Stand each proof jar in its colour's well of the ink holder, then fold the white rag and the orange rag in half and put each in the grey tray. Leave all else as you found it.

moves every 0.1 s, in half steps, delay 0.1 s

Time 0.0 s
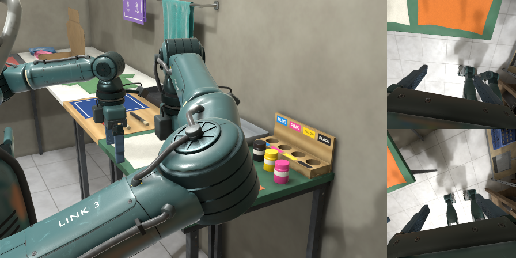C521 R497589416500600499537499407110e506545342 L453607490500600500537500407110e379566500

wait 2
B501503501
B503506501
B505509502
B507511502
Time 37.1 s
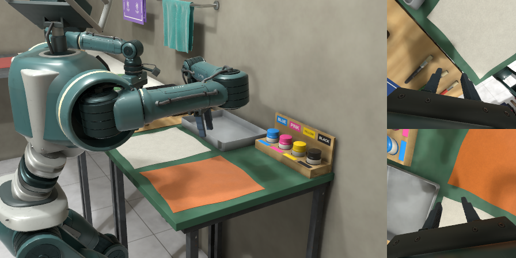C521 R508627567516599501452508413046e524569495 L449623617500600500452500412046e378561640

R433510491503538510500e494502515 L516518472498538500500
R431508491502538512500 L516518472500540500500e528490504
R433508491502538512500 L514518472500540500500e530486502
R435508491502536512500 L516518472500538500500e532492502
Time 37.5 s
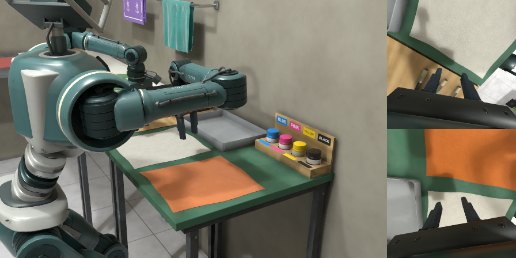C521 R494629565508600499429505430046e523570497 L453626612500600500429500430046e384559640

R438508494503534510500 L514518474500534500500e530498502
R448506495503530508500 L511516477500530498500e524498501
R462504495501522506500 L508512485500520500500
R476504497501512504500 L505506491498512500500
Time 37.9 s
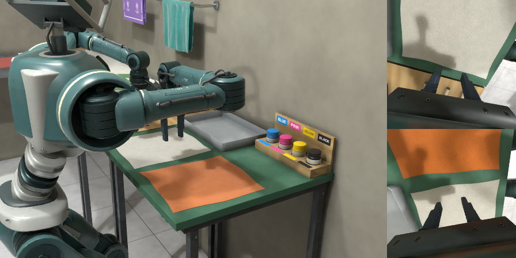C521 R483630563501600500416501447046e523571499 L455630607500600501416500446046e390558641

R488506498499506504500 L503506496
R498506500500502502500 L500506498500502500500
hold
R502504500 L500502500
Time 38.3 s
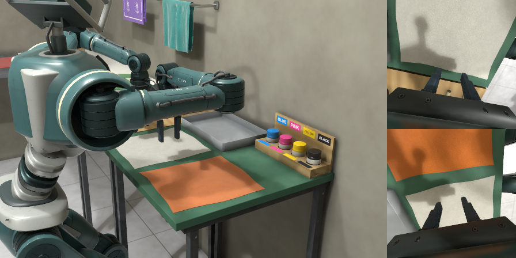C521 R481631563500600500414500449046e523572499 L456631606500600500414500449046e391558641

R500502500
hold
hold
R502510502 L504512501
R506524503 L506526499
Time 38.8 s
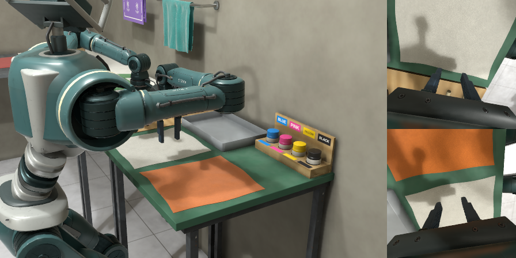C521 R482631563500600500414500449046e523573499 L456631606500600500414500449046e391559641

R507542505 L510544497
R509552505 L512554498
R507550505 L510552497
R504538503 L506542499
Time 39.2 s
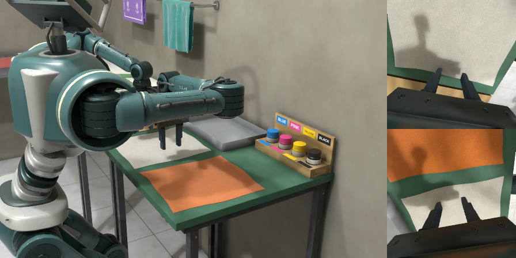C521 R483640564500600500414500449046e522578500 L458641606500600500414500449046e397562641

R500522500 L504526499
R500512500 L502514500
L500514500
R502504500
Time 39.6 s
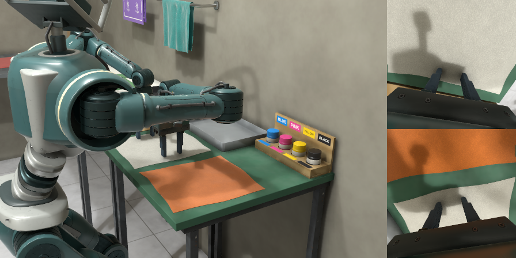C521 R483645564500600500414500448046e522580500 L458644606500600501414501449045e398563641

hold
hold
R500504502
R502506502
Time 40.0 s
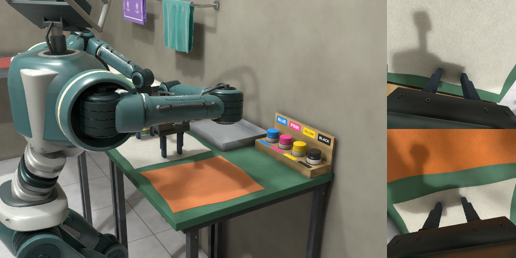C521 R483645564500600500414500449046e522580500 L458644606500600501414501449045e398563641

hold
R502502500
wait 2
R502504500500500500490 L500510500498500500490
R502506500500500500490 L500508500498500500490
R502506500500500500490 L500506500498500500490
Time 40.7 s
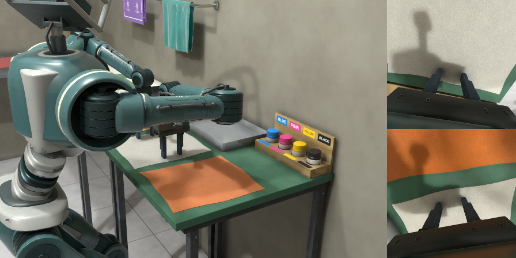C521 R483646564500600500414500449042e522580500 L459644606500600501414501449037e398563641

R500506500500500500490 L500506500498500500490
R500506500500500500490 L500506500498500502490
R500506500500500500490 L500506500498500502490
R502506500500500500490 L498506500500500500490
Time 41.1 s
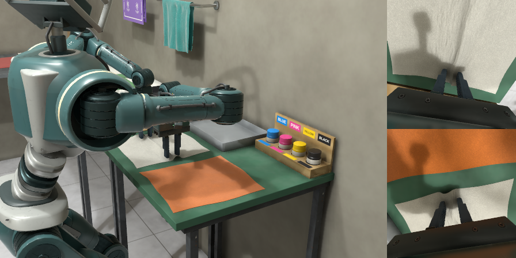C521 R483646564500600500414500449019e522580500 L459644606500600500414500449018e398563641

R502506500500500500490 L498508500500500500491
R500506500500500500491 L498508502500500500493
R500506502498500500495
hold
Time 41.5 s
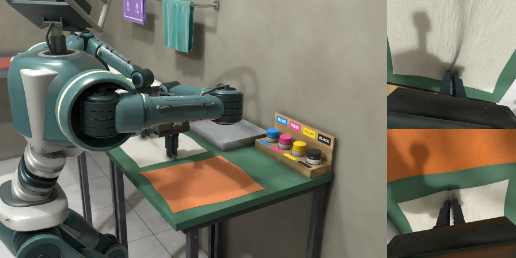C521 R483646564500600500414500449004e522580500 L458644606500600501414500449006e397563641

R504506503500500500500
R504504503 L501506504
R502496502 L501496504
R502482500 L501482504e492488499
